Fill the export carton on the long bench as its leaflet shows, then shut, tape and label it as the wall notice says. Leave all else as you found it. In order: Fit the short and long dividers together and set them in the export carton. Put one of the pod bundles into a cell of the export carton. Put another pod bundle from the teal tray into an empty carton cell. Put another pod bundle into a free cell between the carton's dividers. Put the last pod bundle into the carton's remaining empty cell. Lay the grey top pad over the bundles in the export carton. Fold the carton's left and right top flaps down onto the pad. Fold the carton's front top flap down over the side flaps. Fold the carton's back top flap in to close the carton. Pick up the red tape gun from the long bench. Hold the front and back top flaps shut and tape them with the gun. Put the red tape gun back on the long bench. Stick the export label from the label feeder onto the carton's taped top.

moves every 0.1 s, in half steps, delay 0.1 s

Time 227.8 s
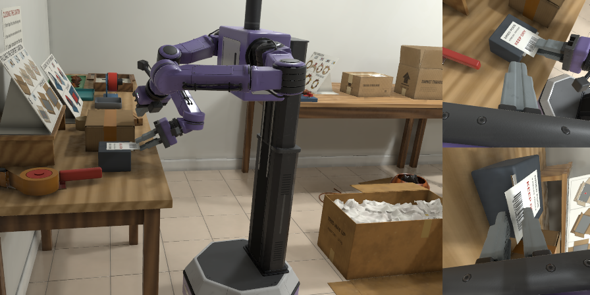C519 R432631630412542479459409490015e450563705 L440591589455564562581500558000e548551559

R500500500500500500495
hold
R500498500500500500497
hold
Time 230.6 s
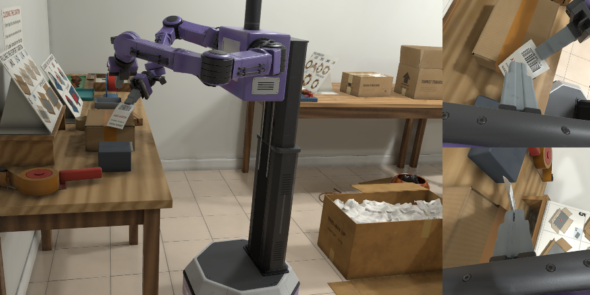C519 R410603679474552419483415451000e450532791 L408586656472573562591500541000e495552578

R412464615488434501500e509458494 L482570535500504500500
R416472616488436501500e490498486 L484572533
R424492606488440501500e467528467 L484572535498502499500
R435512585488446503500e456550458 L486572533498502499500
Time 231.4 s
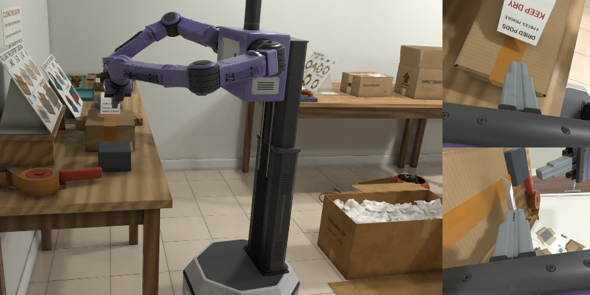C519 R392604703519542411508409459000e444536784 L403607666475574562592500538000e488561587

hold
L500500502
hold
hold
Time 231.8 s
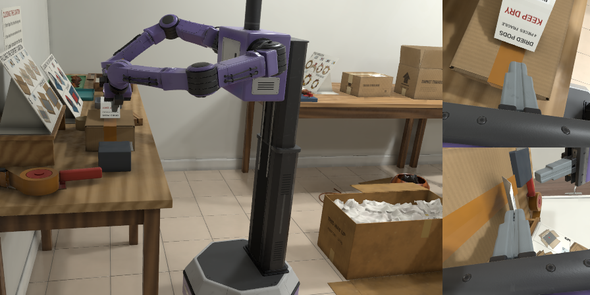C519 R392606702519542411509409459000e443537783 L403609667475574562593500538000e488561588

R500516500
R500532502 L499500502
R500544508 L492508518
R497546513 L485520537
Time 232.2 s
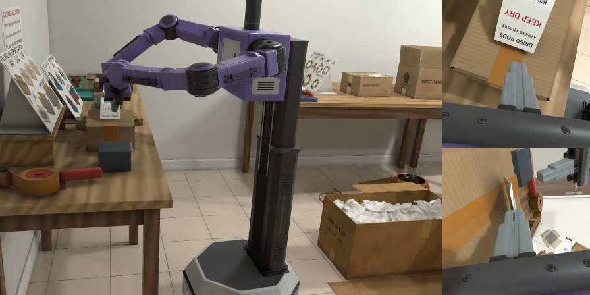C519 R392609702519542411509409459000e443539782 L403609667475574562593500538000e487561588

R498546515 L477530555
R496546516 L473536565
R497544513 L470538569
R499542511 L472538567
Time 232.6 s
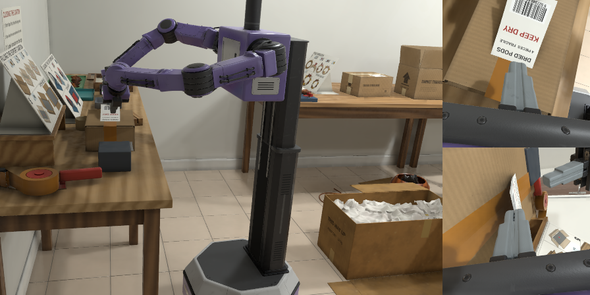C519 R391616704519542411509409459000e442543781 L399613676475574562593499538000e482564597

R500530506 L476536553
L485534539
R500506500 L493534522
L497532513
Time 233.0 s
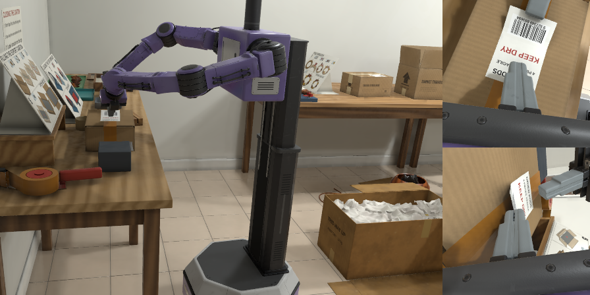C519 R391621705519542411509409459000e441545780 L396619684475574562593499538000e479567605

L499524504
R500500500500500500512
L500508502
hold
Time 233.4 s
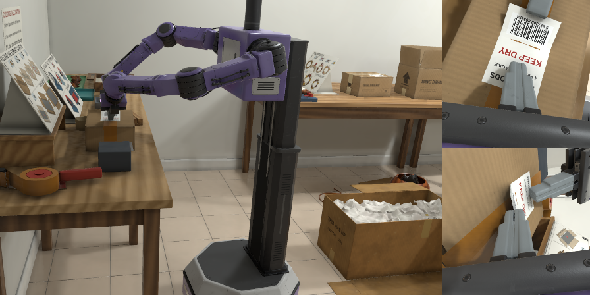C519 R391621705519542411509409459012e441546780 L395622685475574562593500538000e479568606

hold
hold
hold
R499498502
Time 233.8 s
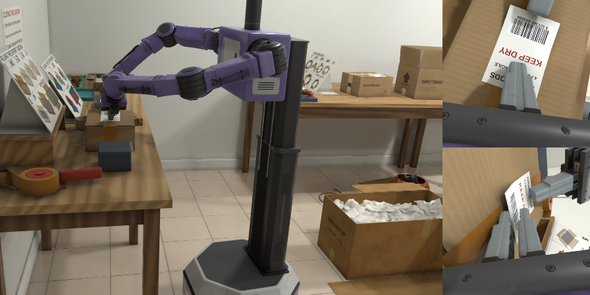C519 R391621705519542411509409459012e441546780 L395622685475574562593500538000e479568606

R495492520
R490484534504500501497
R491480531516498504500
R495480514531498507497
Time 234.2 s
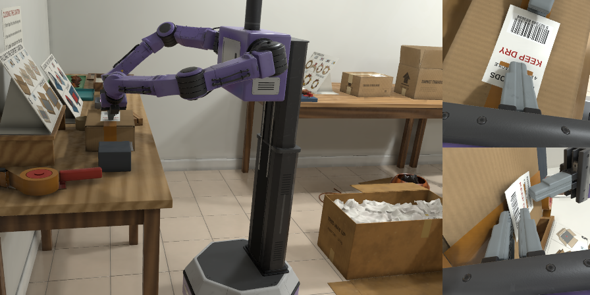C519 R391619708519543412509410458009e442544782 L395622685475574562593500538000e479568606

R502484485544498510500
R505488464552500511497
R509498446550500510500
R512506435542500510500
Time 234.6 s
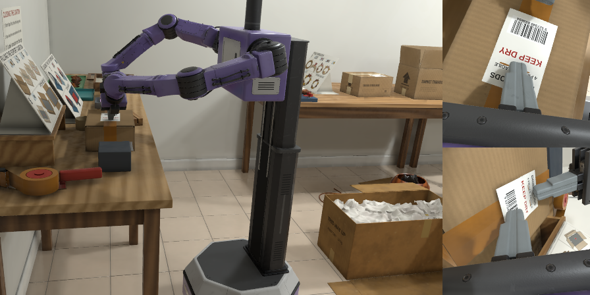C519 R391616706517563424514422439000e442531777 L395622685474574562593500538000e479568606

R515518428526500506500
R515524428
R510530444
R506532467
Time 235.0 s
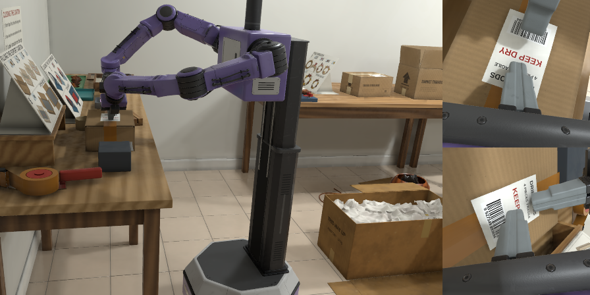C519 R394619695515574434516433428000e439527767 L395622685474574562593500538000e479568606

R498528499
R493520522
R490512542
R486508557
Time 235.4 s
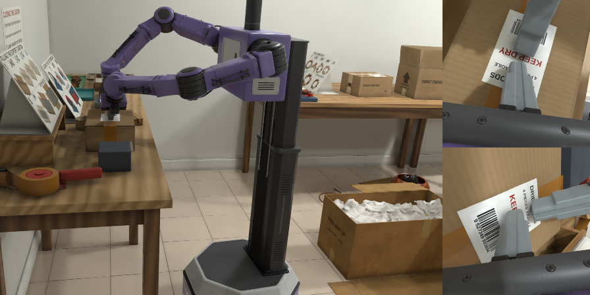C519 R394623694515574434516432428000e439529767 L395622685474574562593500538000e479568606

R485508564
R484508566
R488508549
hold
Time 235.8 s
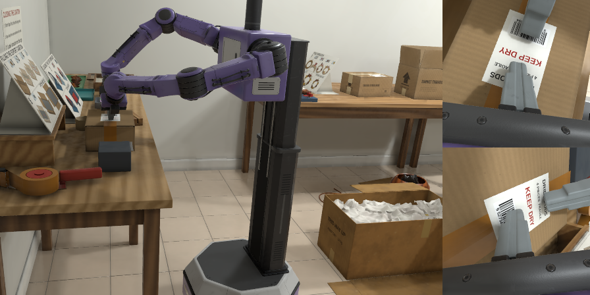C519 R392623702515573433516432429000e440530772 L396622685474574563593500538000e479568606

hold
R497508511
hold
hold
R497486511 L499488496
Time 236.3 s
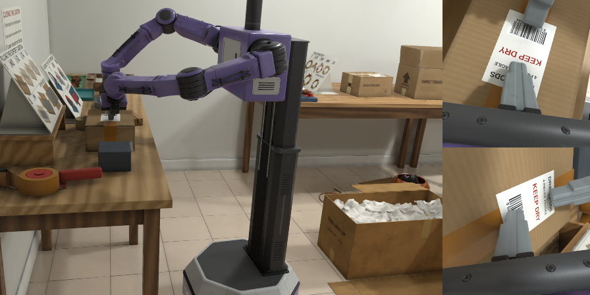C519 R391623704515573433516432429000e440530772 L396622685474574563593500538000e479568606

R496464516504500501510 L502466491498500499510
R494440524504500501506 L504442483498500499506
R496426534502500500516 L511424470498500500521
R495426561 L521422445
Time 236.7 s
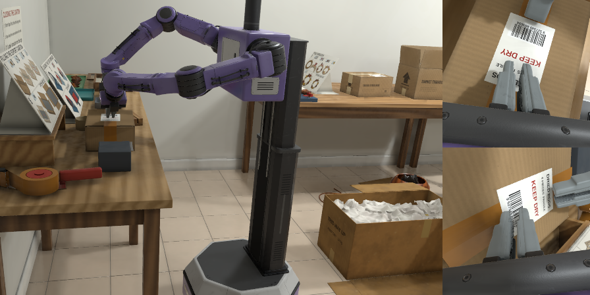C519 R390617707514574434516433428007e443525775 L396617684475575562593500538002e479564603

R493434586500500500516 L528426425500500500538
R487444611 L534434405
R487450621500500500517 L535436396502500500520
R486452625 L538438391
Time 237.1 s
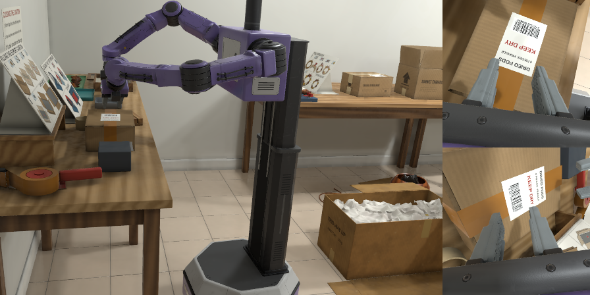C519 R389606723514574434516433428052e448521783 L401604670474574562592500538065e485559590

R489452627500498500515 L536440392500500500510
R486452625 L534450405
R487454621500498500508 L524460426
R488462606 L515476455
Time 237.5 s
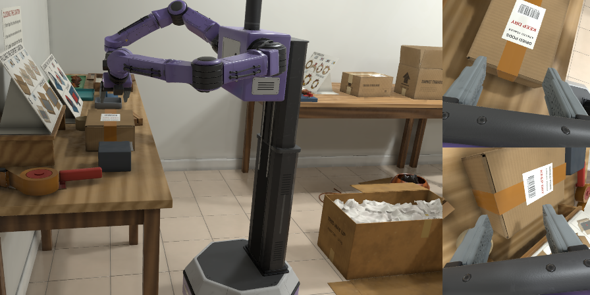C519 R387598743514574434516433428075e454521791 L406595654474574562592501539075e494555579

R491470585 L507488478
R495482553
hold
R500498508
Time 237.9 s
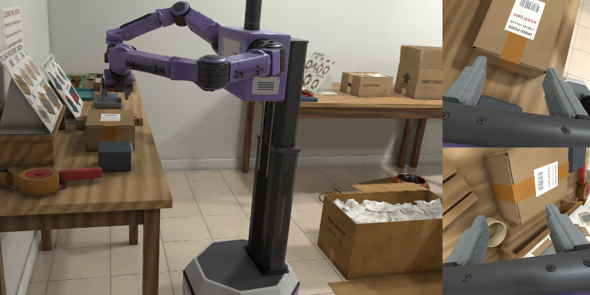C519 R385594753514574434516433428075e455522793 L407594651474574562592500538075e495554578

R500500502
hold
hold
hold
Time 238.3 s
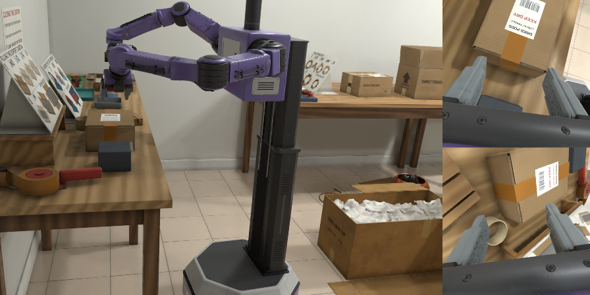C519 R385594754514574434516433428075e455522793 L407594651474574562592500538075e495554578

hold
hold
hold
hold
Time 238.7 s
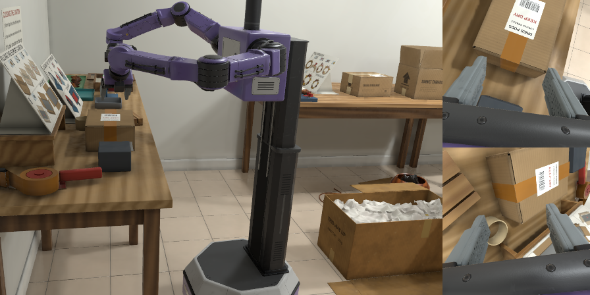C519 R385594754514574434516433428075e455522793 L407594651474574562592500538075e495554578

hold
hold
hold
hold
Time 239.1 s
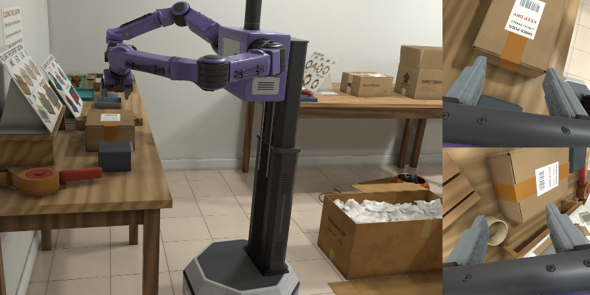C519 R385594754514574434516433428075e455522793 L407594651474574562592500538075e495554578

done
